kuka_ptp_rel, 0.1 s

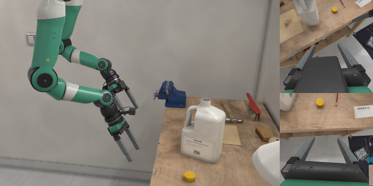R joints -25 -22 92 153 50 58, 228 -186 112, 48 -16 -86, -32 -95 0, 80. L joints -18 -31 108 19 -41 -29, 216 76 181, 51 -39 -77, -60 -80 0, 80. Torso joints 613. Base. Camera 218 -1202 738, 3 94 -35, 100 -3 1

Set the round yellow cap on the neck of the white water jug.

R: PTP_REL {A1 0.09, A2 -0.17, A3 0.10, A4 0.01, A5 -0.05, A6 -0.08}
L: PTP_REL {A1 -0.45, A2 -0.09, A3 -0.01, A4 -0.29, A5 0.20, A6 0.58}
SET_base({forward 27.0, left -6.0, turn_left 0.55})
